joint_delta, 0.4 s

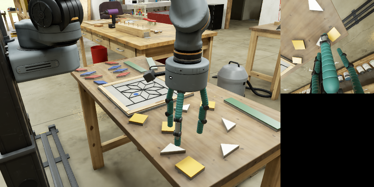R joints 77 -28 42 116 -6 27 -62, 315 -406 103, 0 1 -100, 9 -100 -1, 81. Torso joints 881. Base. Camera -17 -776 451, 44 79 -43, 86 -50 -4

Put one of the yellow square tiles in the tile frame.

R509532615407496468460500
